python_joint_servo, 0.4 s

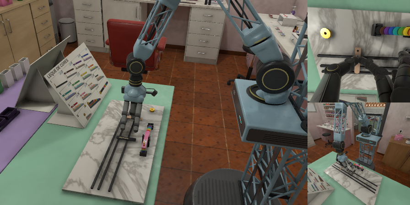R joints 10 38 11 119 -17 24 -76, 624 -7 46, 1 0 -100, 1 100 0, 0, tips 0 -11 175, 30 114 165, 0 8 178, -30 114 165. Torso joints 517. Camera 421 944 778, 10 -82 -56, -99 -15 5
arm.servo_j([0.179, 0.662, 0.200, 2.074, -0.294, 0.427, -1.318])
arm.gripper.move(0.000)
arm.move_thumb(0.000, -0.011, 0.175)
arm.move_index(0.030, 0.114, 0.165)
arm.move_middle(0.000, 0.008, 0.178)
arm.move_ring(-0.030, 0.114, 0.165)
torso.move(0.517)

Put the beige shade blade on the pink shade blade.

arm.servo_j([0.177, 0.591, 0.210, 2.087, -0.250, 0.481, -1.286])
arm.move_thumb(0.000, 0.006, 0.167)
arm.move_index(0.030, 0.101, 0.174)
arm.move_middle(0.000, -0.021, 0.161)
arm.move_ring(-0.030, 0.101, 0.174)
